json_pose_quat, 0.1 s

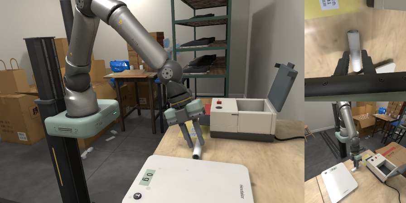R 601 -204 29, 35 -14 -93, 94 1 35, 25. Camera 676 -763 341, -33 90 -30, 94 32 -8
{"arm": {"position": [0.601, -0.204, 0.029], "rotation": [0.175, 0.700, 0.688, 0.075], "gripper": 0.025}}

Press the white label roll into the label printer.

{"arm": {"position": [0.604, -0.205, 0.021], "rotation": [0.176, 0.700, 0.689, 0.075]}}
